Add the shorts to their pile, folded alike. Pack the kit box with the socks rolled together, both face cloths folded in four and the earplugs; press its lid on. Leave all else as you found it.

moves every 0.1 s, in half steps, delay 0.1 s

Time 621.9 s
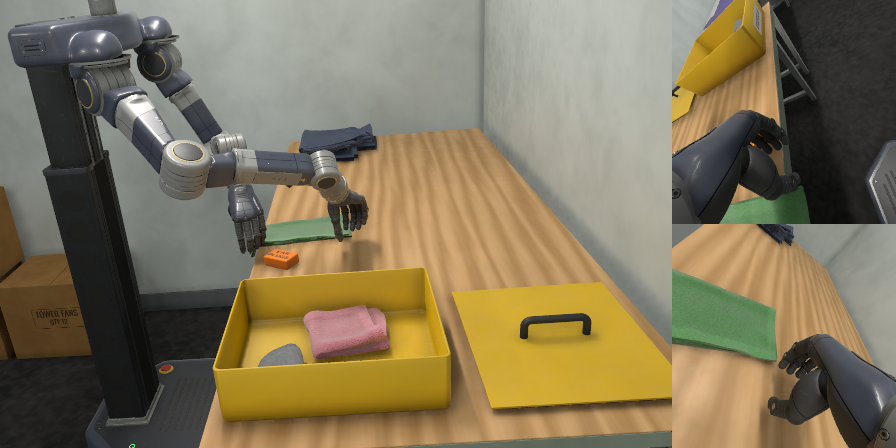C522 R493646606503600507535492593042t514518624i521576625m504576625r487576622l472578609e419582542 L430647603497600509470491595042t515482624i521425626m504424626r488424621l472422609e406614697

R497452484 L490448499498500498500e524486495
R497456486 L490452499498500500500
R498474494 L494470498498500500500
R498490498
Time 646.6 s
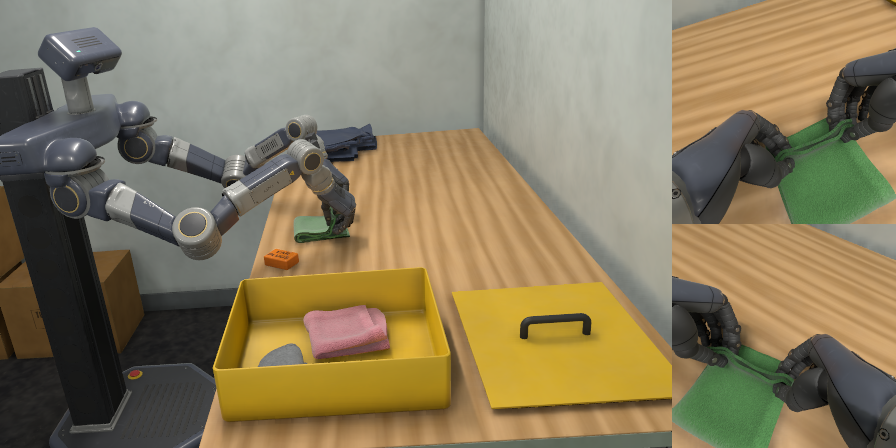C522 R486647622470589535595527513002t516538624i521556625m504555625r487551622l472552609e414623560 L484647645476589460404473498001t516460623i521443624m504445625r487448622l473446609e413634703

R498500496500502500500
hold
hold
hold
R500502496t501514495i499492498 L500502504500498498500t501488496
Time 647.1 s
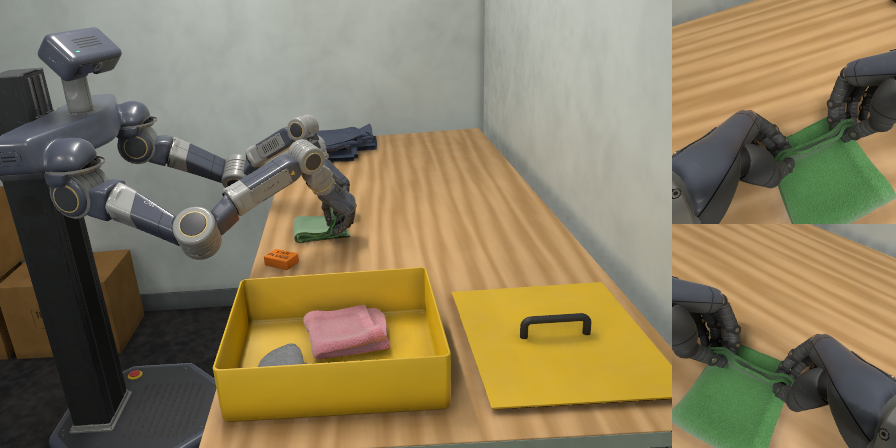C522 R486647622470588536595527512002t516538624i521556625m504555625r487551622l472552609e414623560 L484647645475588460404472498001t516460623i521443624m504445625r487448622l473446609e414634702

R502502496500500498500t500508497i499496499m501499499r500503500l500503500e500496496 L502502504500498496500t501489496i500506498m500503498
R502502498500500496500t499500500i499501500m500503500r500507500l500505500 L502502504502500496500t501493498i500504499m500501499r500498500l500498500
R502500498500500496500t499495500i500505500m500506500r500508499l500507500 L502502502502500496500t500501500i500499500m500497500r500493500l500494500
R502502498500500496500t499493500i500506500m500507500r500509500l501507500 L502502502t499507501i500496501m500494501r500491500l500493500
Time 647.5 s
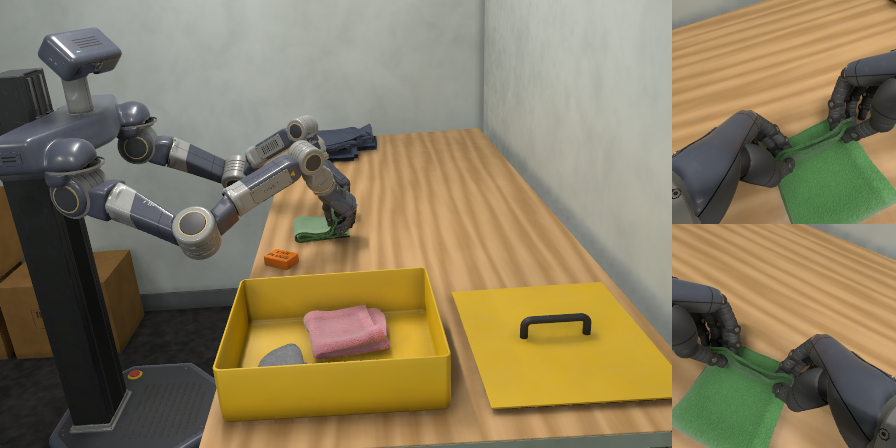C522 R487648622471589536596526513004t516537624i521557625m504557625r487555622l472556609e414623559 L485648645477589460403474497002t516461623i521442625m504444625r487447622l473445609e414634702

R502502498500500496500t499493500i500505500l500507500 L502502502500500496500t499508501m500494501r500492500l500493500
R504500500500500496500t500494500i500505500m500505500r500506500l500508500 L502500502500500494500t500510500i500493500m500493500r500492500l500492500
R504500502502500494500t500496500i500504500m500504500r500505500l500507500 L504500500500500494500t500505500i500497500m500497500r500496500l500495500e498498506
R504500502502500492500t500496500i500505500m500505500r500506500l500506500 L506500500500500494500t500506500i500494500m500494500r500494500l500493500
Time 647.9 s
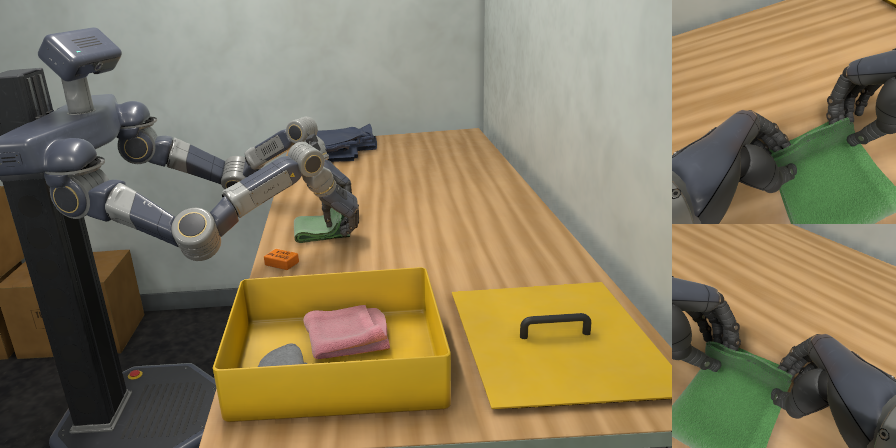C522 R488648621474590536596523513020t515529624i521564625m504564625r487564621l472566609e414623559 L486648646480590460403477497019t515470624i521437625m504437625r487436621l473435609e413635703

R504500502500500492500t500496501i500504501m500504501r500505500l500505500 L506500502500500492500m500496500
R506498502500500492500t500495501i500505501m500505501r500505500l500505500 L504500500500500492500t500506500i500494500m500494500r500493500l500493500
R506498502502500494500t500496500i500504500l500504500 L504498500502500492500t500503500i500497500m500497500r500497500l500497500
R504500502502500494500t501494500i500505500m500505500r500505500l500505500 L504498500502500494500t500506500i500494500m500494500r500494500l500494500
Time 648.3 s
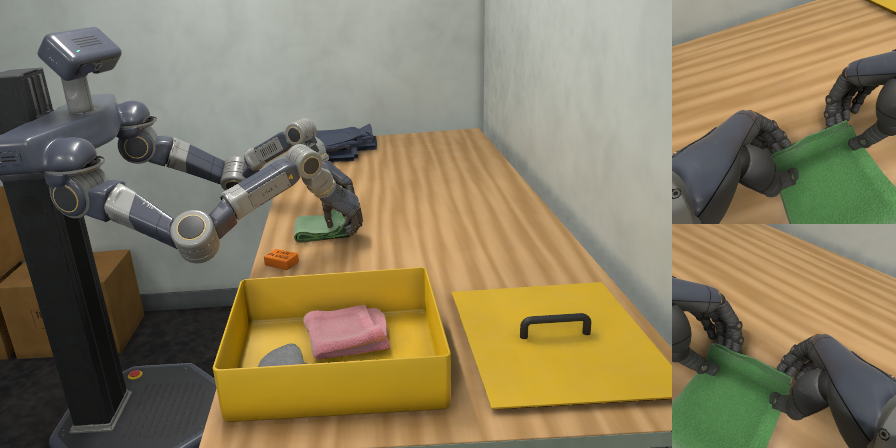C522 R490648622479591536598517513030t514524625i521570626m504570625r487571622l472572609e413624558 L488648646485591460402483497030t515476624i521431625m504431625r487430621l472428609e412636704

R504500500502500492500t501498500i500502500m500502500r500502500l500502500 L506500500500500494500t500503500i500497500m500497500r500497500l500497500
R510500501502500492500t500496500i500504500m500504500r500504500l500504500 L512500501500500492500t500505500i500495500m500495500r500495500l500495500
R516498501502500492500 L516498503499500490500
R520498503499500490500t500496500i500504500m500504500r500504500l500504500 L518500503499500490500t500504500i500497500m500496500r500496500l500496500
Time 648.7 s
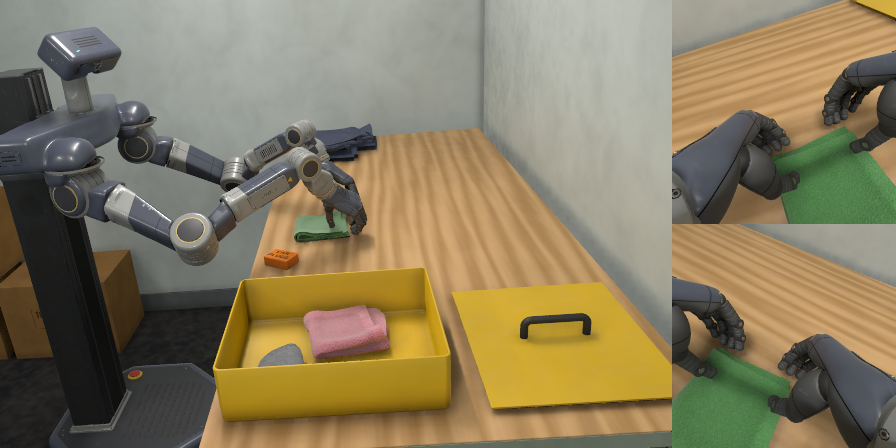C522 R493649622484591537598512513039t515520625i521574626m504574626r487575622l472577609e413625558 L491648646490591461401488497040t515481624i521425626m504425626r487425622l472423609e412636704

R520498503501500490500 L518500501502500492500
R516498501501500490500 L518498501502500492500
R514496501502500492500 L516494501499500490500
R514494501502500492500 L512494501499500490500
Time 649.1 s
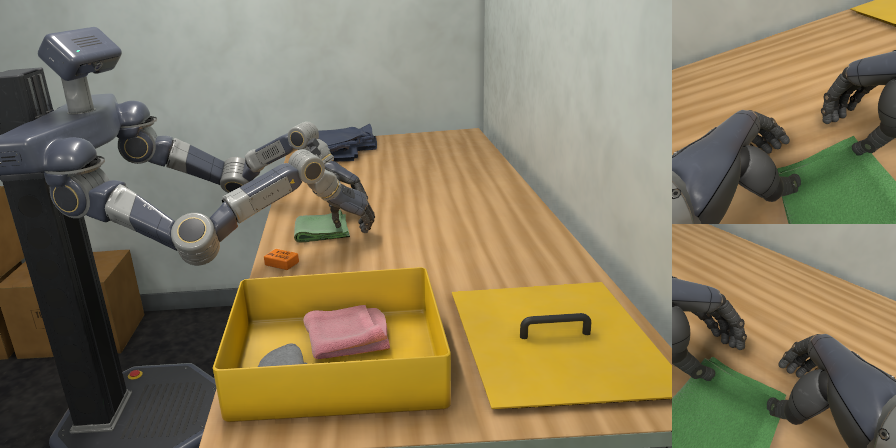C522 R497649622490592538599505513045t515517625i521577626m504577626r487578622l472580609e413626559 L496648646496592461400495497045t515483624i521423626m504422626r487422621l472420609e412636704

R514494501501500490500 L512496501499500490500
R512496501501500490500 L514496501499500490500
R512492501501500490500 L514492501499500490500
R506472500501500490500 L506472500499500490500
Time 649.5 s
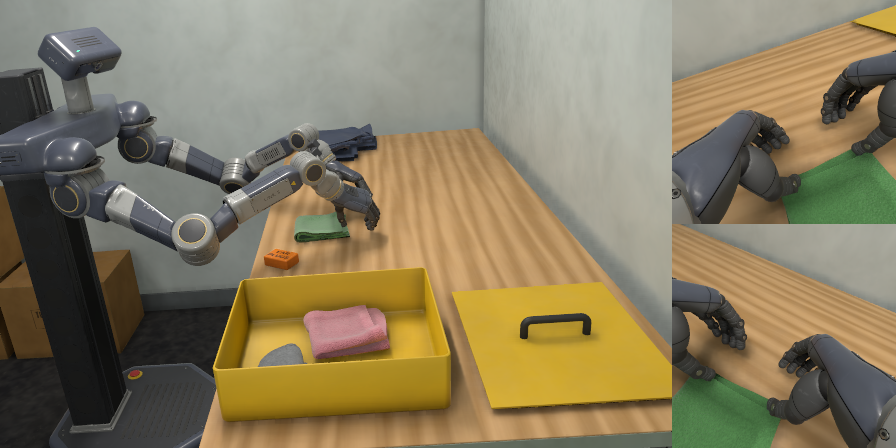C522 R501648623496592539599498513045t515517625i521577626m504577626r487578622l472580609e413626560 L499648646503592461400502497046t515483624i521423626m504422626r487422621l472420609e412637704

R500452500501500490500 L500452500501500490500
R498442500500502492500e506476494 L498442500501500490500
R496442500500500492500e508472494 L496442500500500492500
R498442500501500490500 L498442500500500492500
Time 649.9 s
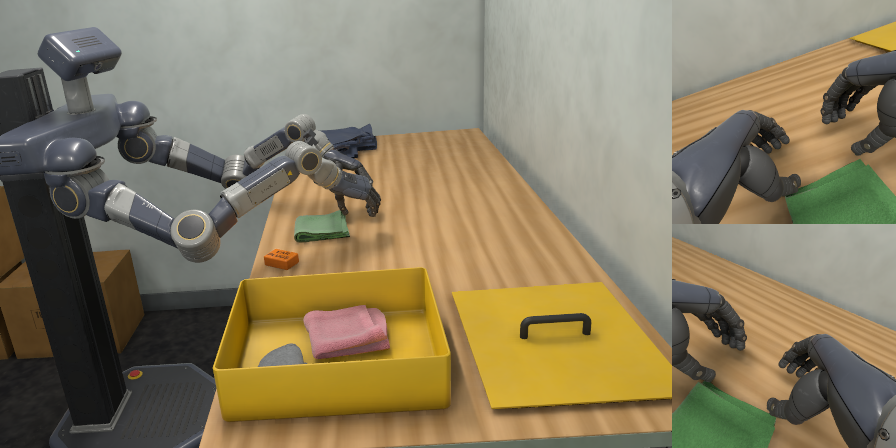C522 R502638623503592539599491513045t515517625i521577626m504577626r487578622l472580609e414624559 L500638646510592461400509498046t515483624i521423626m504422626r487422621l472420609e413635704

R498446500502500492500 L498446502500500492500
R498466500502500496500 L498466500500500494500
hold
R498498500
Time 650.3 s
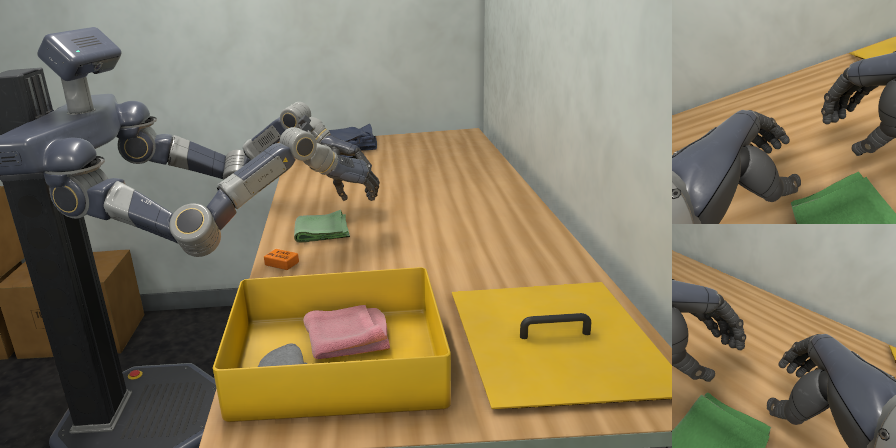C522 R502629623507591541598486513045t515517625i521577626m504577626r487578622l472580609e414620558 L500629647514591461401514497046t515483624i521423626m504422626r487422621l472420609e415631704

hold
R494498500498500498500t500499500 L494498502
R484498503496500498500 L481492517504502498500e495500518
R472500504494502498500m500501500 L470486532506504496500e490504531
R466500504494504498500 L462484540506506496500
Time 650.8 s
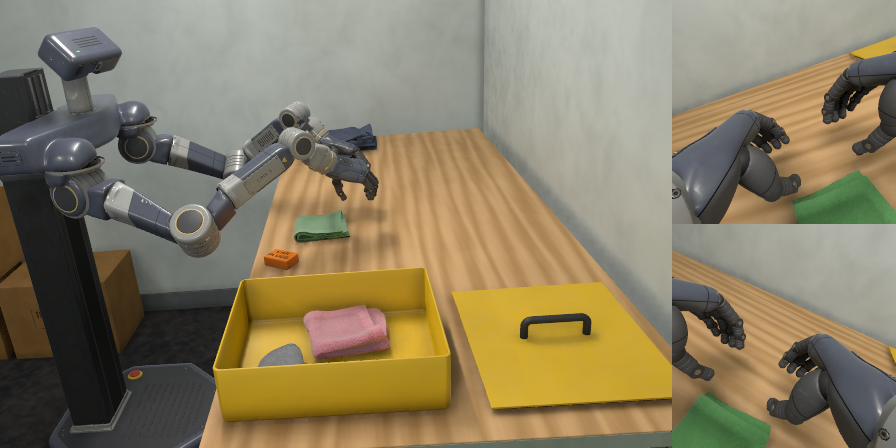C522 R501629623508592539598486513046t515516625i521577626m504577626r487578622l472580609e414620557 L499628648514591462401515498046t515483624i521423626m504422626r487422621l472420609e414631706

R464500506492502498500i500501500r500501500l500501500 L460484542506506496500
R464498506492502498500 L459484544506506496500
R462500506492502498500t500499500 L457482545508508496500
R460500508492502496500 L455484547508508496500
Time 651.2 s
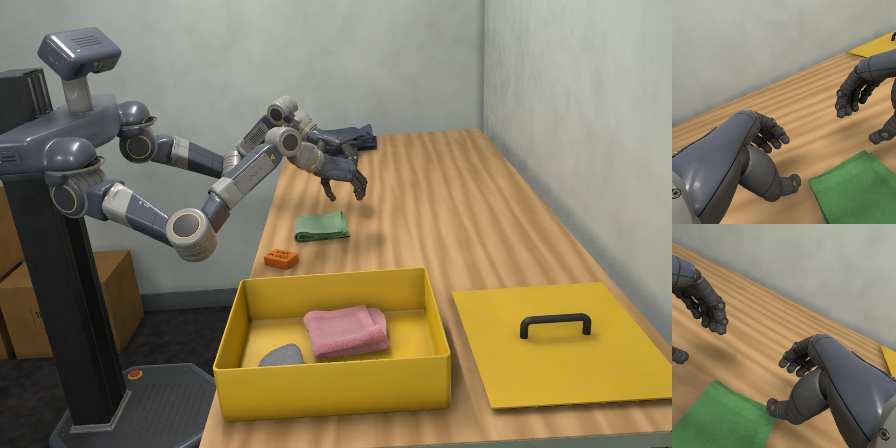C522 R494629624510593534598485512047t515516625i521578626m504578626r487578622l472581610e412622554 L491625657516592465402518503046t515483624i521423626m504422626r487422621l472420609e410634714

R460500508490502497500i500501500m500501500r500501500e497496490 L453486547508508494500
R460502508490504499500 L451486549508508494500
R460502508490504499500t500499500l500501500 L449488549508508496500
R461502510490502499500 L447490549508508496500e470510538
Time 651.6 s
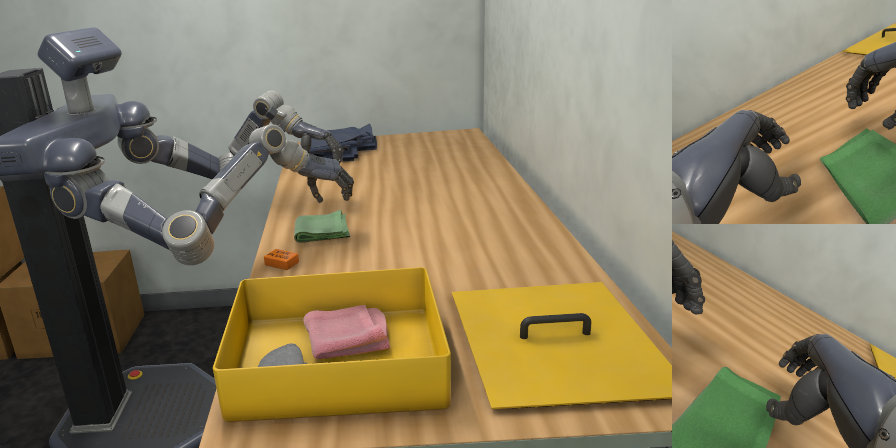C522 R486629625513595527598484510048t515515625i521578626m504579626r487579622l472581610e411622552 L481622668519594470403523510046t515484624i521423626m504422626r487422621l472420609e405637721

R463502510490502499500 L447492549510508493500
R463504510490502497500 L447496551510506493500
R463506510492502496500 L447498551508504496500
R465508510492504496500 L447498549510504495500
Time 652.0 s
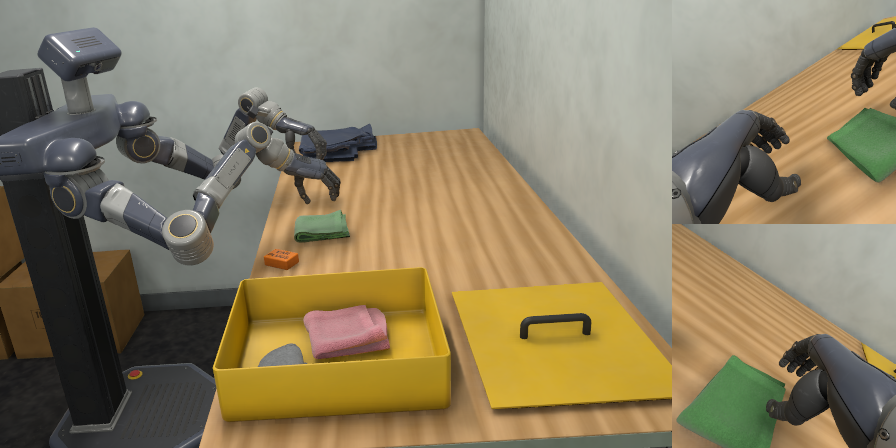C522 R478630627516597519598482510049t515515625i521579626m504579626r487579622l472581610e411622552 L469620679522594475405527517046t515484624i521423626m504422626r487422621l472420609e397641729

R465512510490504497500 L447498547510502493500
R467514512492504496500e502496504 L447498545508502494500
R469518514492504496500 L449500545508502496500
R471520512492504496500 L450500543510502495500
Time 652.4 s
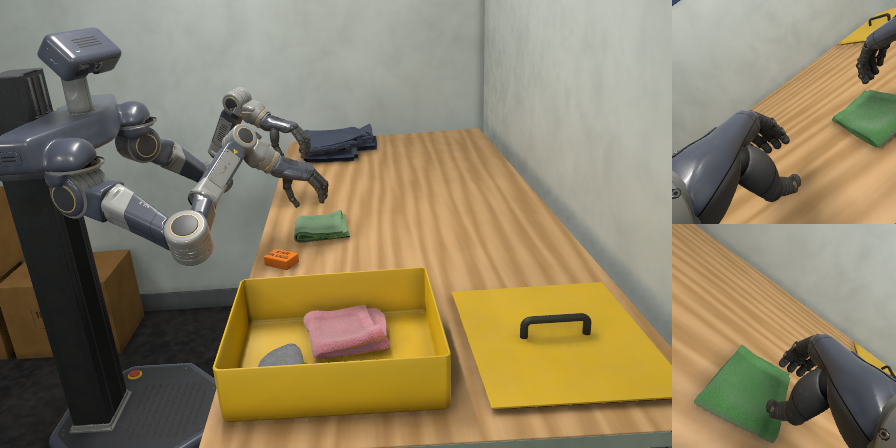C522 R470633629519597513598480508049t515515625i521579626m504579626r487579622l472581610e412622552 L458620690526595481407530520046t515484624i521423626m504422626r487422621l472420609e389645734

R471522512492502496500 L450500541510500495500
R473522514492502496500 L452498539508500496500
R475522513492504496500 L454498537506502496500e463512516
R477520511494504496500 L456498537506502496500
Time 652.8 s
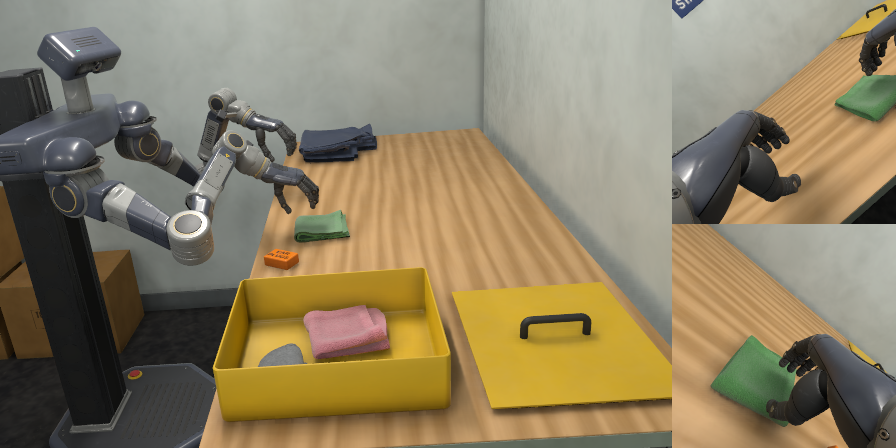C522 R464638632522597506597478507049t515515625i521579626m504579626r487579622l472581610e412623555 L447621700530594487408532523046t515484624i521423626m504422626r487422621l472420609e380648737

R479518509494502498500 L460500532508500496500
R486512505 L477498517
L492498502
hold
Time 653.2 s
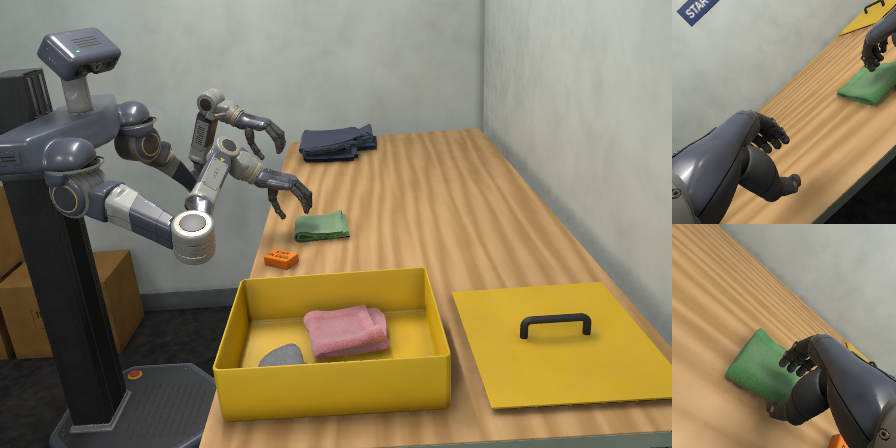C522 R461642634524597501597476506049t515515625i521579626m504579626r487579622l472581610e413624557 L440620707533594491409534525046t515484624i521423626m504422626r487422621l472420609e374651739

hold
hold
hold
R498510500
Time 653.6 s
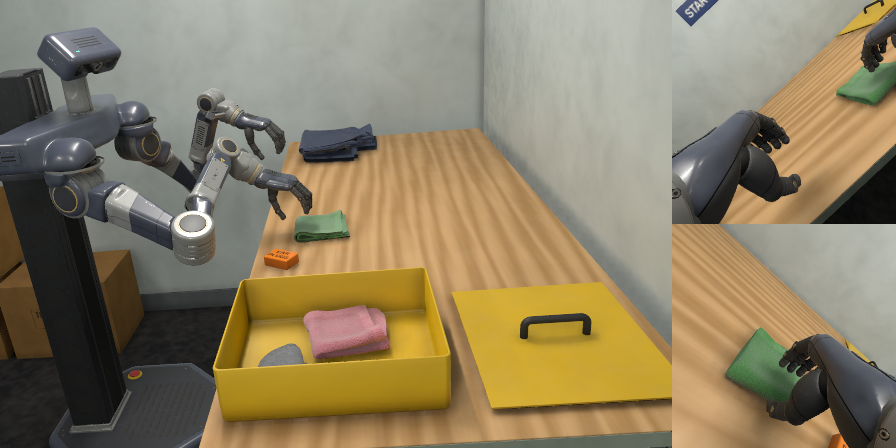C522 R461642634524597501597476506049t515515625i521579626m504579626r487579622l472581610e413624557 L440621706533594491409534525046t515484624i521423626m504422626r487422621l472420609e374651739

R498524502
R498530500e494512496
R498530500e494510494
R498528500
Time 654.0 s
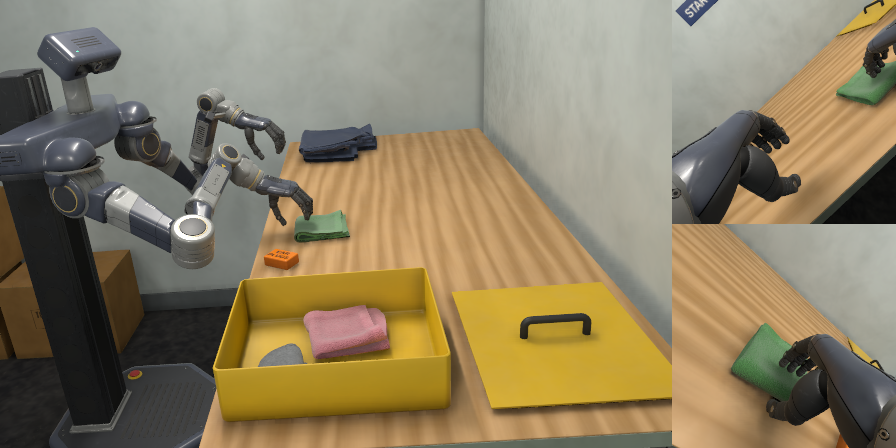C522 R461647634524597501597476506049t515515625i521579626m504579626r487579622l472581610e412626557 L440620706533594491409534525046t515484624i521423626m504422626r487422621l472420609e374651739

R498524500
R500518498
R498514498
R498508498
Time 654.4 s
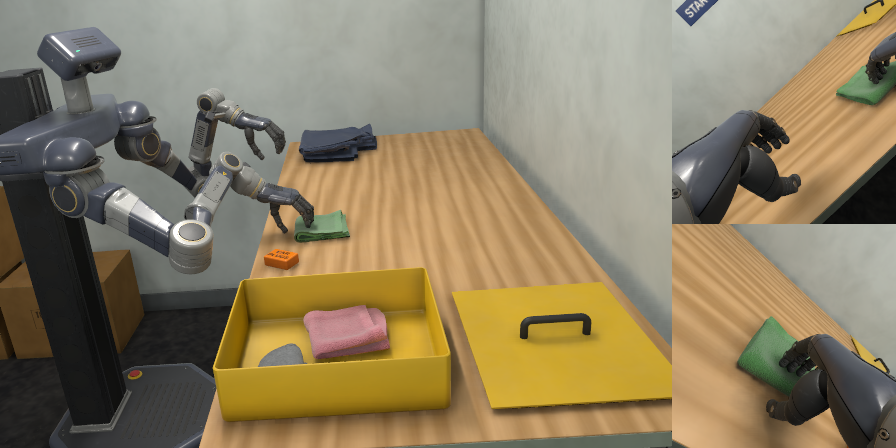C522 R461652634524597501597476506049t515515625i521579626m504579626r487579622l472581610e411629556 L440621706533594491409534525046t515484624i521423626m504422626r487422621l472420609e374651739

R498504498500500498500t500501500i500499500m500499500r500497500l500497500
R500504500t500501500m500498500r500499500l500498500
R502506500500500498500t500503500i500497500m500496500r500497500l500498500
R504506498500500496500t501505499i500497499m500499499r500495500l500495500
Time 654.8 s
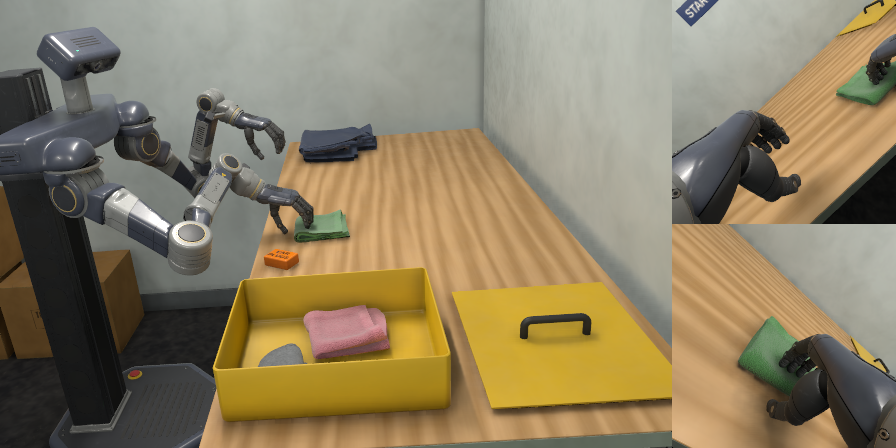C522 R461652634525597502597475506048t514515624i521578626m504578626r487578622l472579610e410630556 L440620706533594491409534525046t515484624i521423626m504422626r487422621l472420609e374651739

R504506498500500494500t501510499i500495499m500498499r500494500
R502504500500500494500t501514498i500493499m500497499l501495500
R502504500502500494500t501508499i500495500r500497500
R502502500502500494500t500508499i500494499m500496500r500497500l500497500
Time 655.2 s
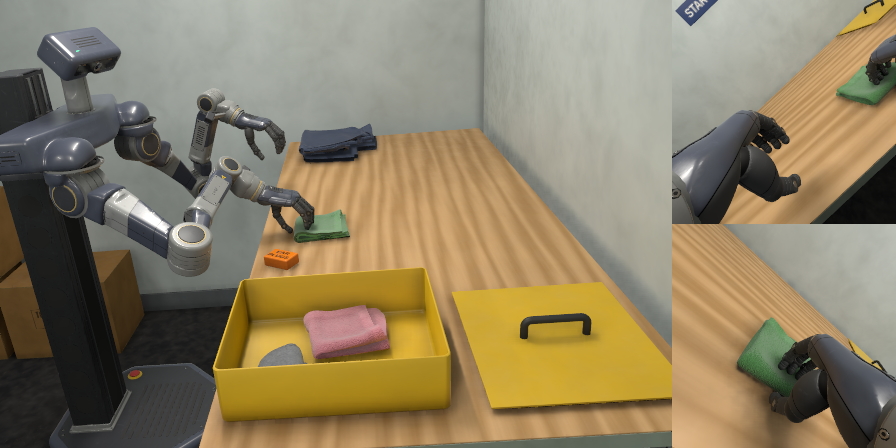C522 R462653635528596502596472506032t516526623i521572625m504574624r487572622l472574610e410630556 L440621706533594491409534525046t515484624i521423626m504422626r487422621l472420609e374651739

R500500498500500494500t500503500r500496500l500496500
R500500498500500494500t499494502i500501501m500500501r500499500l500499500
R502500500502500492500t500499501i500499501m500500501r500497500l500498500
R502500500502500492500t500506499i500495500m500498500l500498500
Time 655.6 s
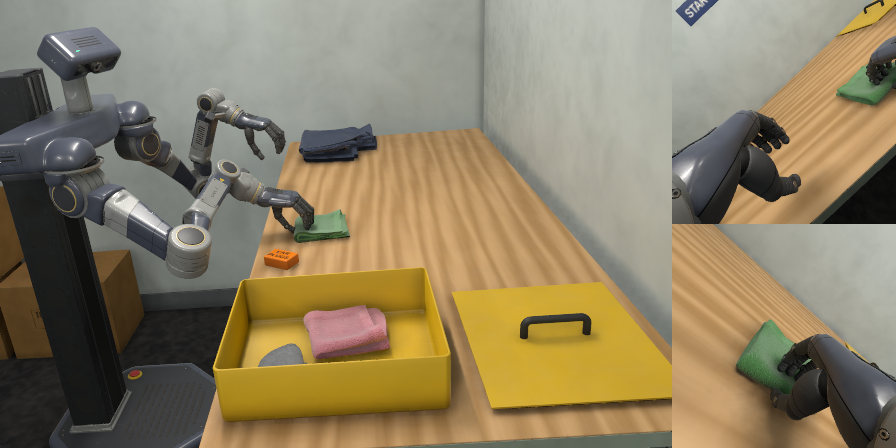C522 R463653635533594502594467506028t515528623i521570625m504572625r487569622l473571610e409631555 L440620706533594491409534525046t515484624i521423626m504422626r487422621l472420609e374651739

R502502498502500492500t501512497i500492498m500496499r500497500l500497500
R502502498499500490500t501511497i500493498m500496499r500497500l500497500e498502496
R500500500499500490500i500494499m500497500r500497500l500497500e500498496
R502500500501500488500m500497500
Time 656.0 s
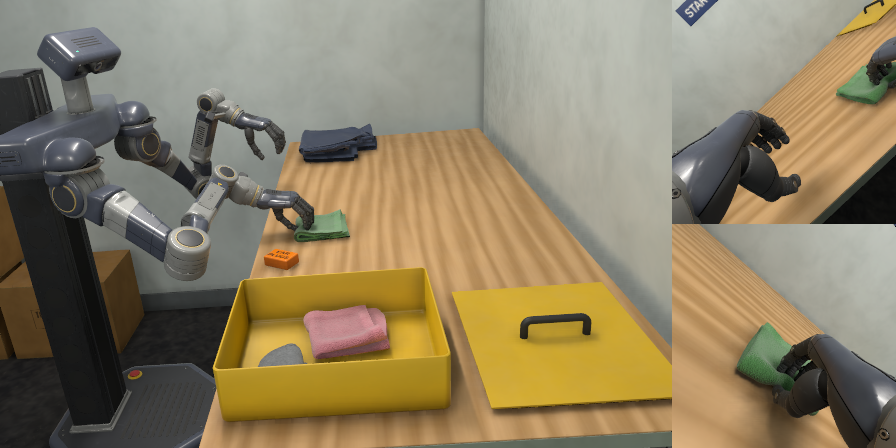C522 R464653635539592502592461506018t516535622i521566624m504569624r487566622l472567610e409632555 L440621706533594491409534525046t515484624i521423626m504422626r487422621l472420609e374651739

R502502498501500488500t500506499r500498500
R502502498501502486500t500507499i499494499m500497500r500498500l500498500
R502500498501500486500r500498500
R500500498501500490500t501508498i500494499m500497500r500497500l500498500
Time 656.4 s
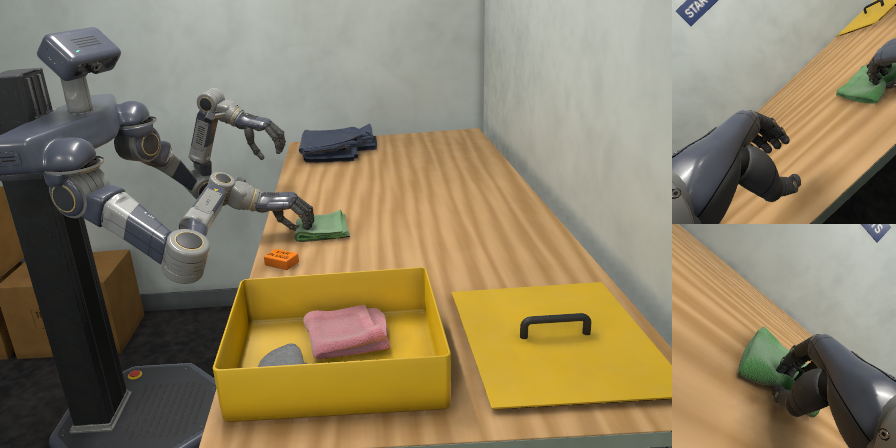C522 R465653635548587503587452505015t515535623i521564625m504567625r487563622l472565610e408633554 L440620706533594491409534525046t515484624i521423626m504422626r487422621l472420609e374651739

Rt501509497i500493498m500496499l500498500
Rr500497500l500498500
Rt501509497
hold
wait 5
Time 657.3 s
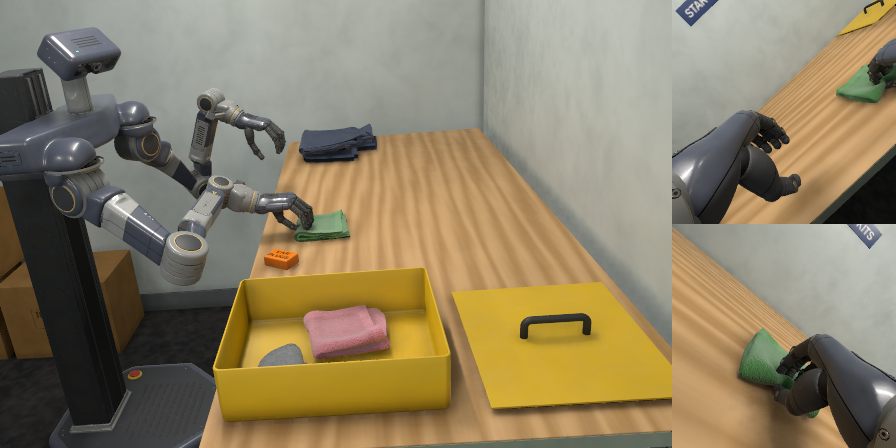C522 R465653635551586503586449505013t515536623i521562625m504566625r487561622l472562610e407634553 L440620706533594491409534525046t515484624i521423626m504422626r487422621l472420609e374651739

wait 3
R500492500500500498500
R504482500500500494500
R506476500502500492500l500499500
R504474498502500492500i500494499
R506474498500500492500m500498499e506486498
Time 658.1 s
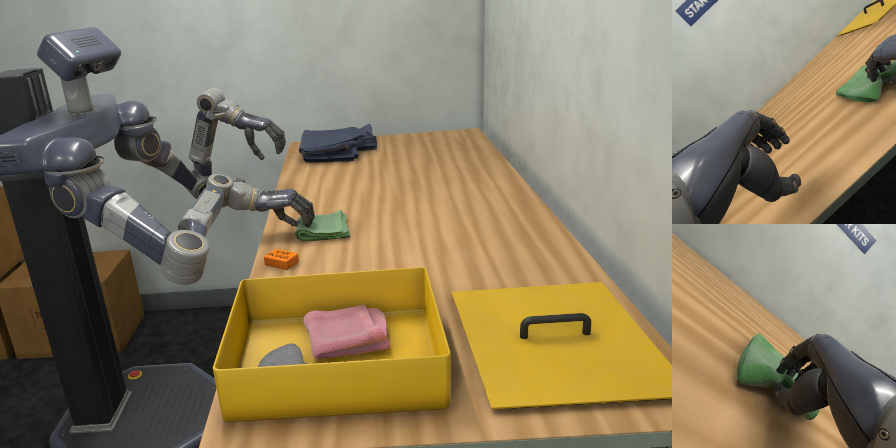C522 R466650635554584503584446505011t515537622i521562624m504565625r487560622l472562610e407634554 L440621706533594491409534525046t515484624i521423626m504422626r487422621l472420609e374651739

R508474500500500492500t501508498e508484500
R508474500502500492500m500497499r500499500e506488500
R508474500502500494500
R508476500500500494500t502509497i499493498r500499500l500499500
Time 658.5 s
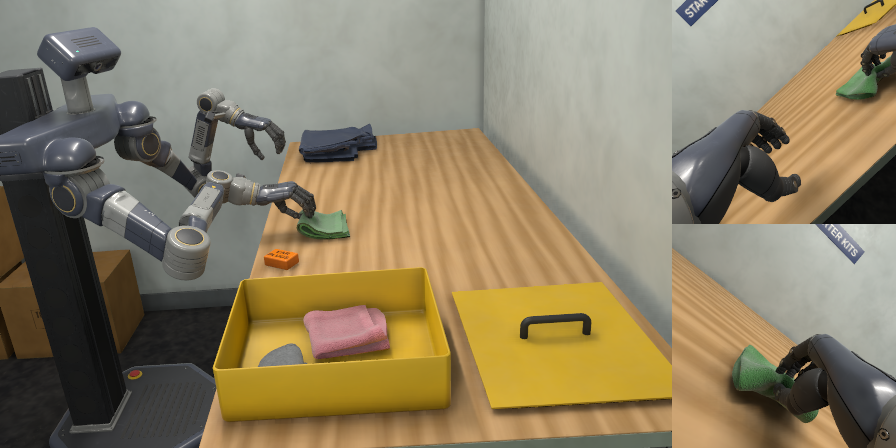C522 R468645635559581504581441505010t514537623i521562625m504564624r487560622l472561610e409631553 L440621706533594491409534525046t515484624i521423626m504422626r487422621l472420609e374651739

R506480500500500494500
R502488500r500499499
Rm501497499
R498498498r500499500
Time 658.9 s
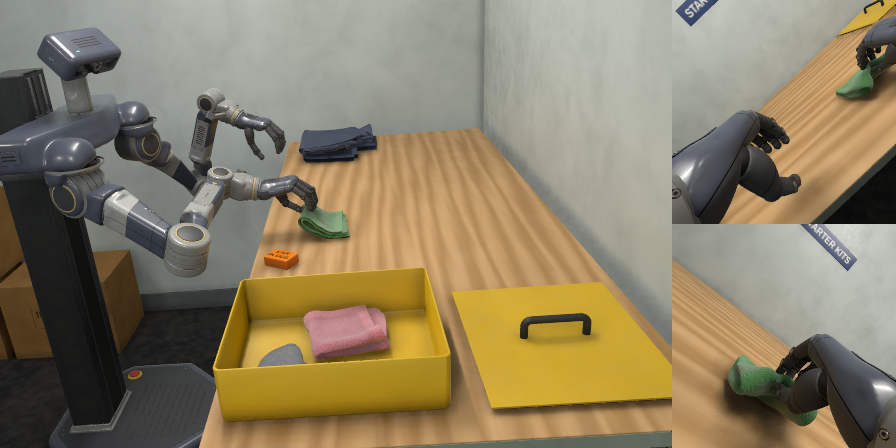C522 R470641635561579504579439505010t514538623i521561625m504564624r487559622l472560610e409630554 L440620706533594491409534525046t515484624i521423626m504422626r487422621l472420609e374651739

hold
hold
hold
R498500498
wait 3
R498496498 L498496500
R498488498e500488498 L498488500e498490500
R498476498e500476498 L498476498e498478500
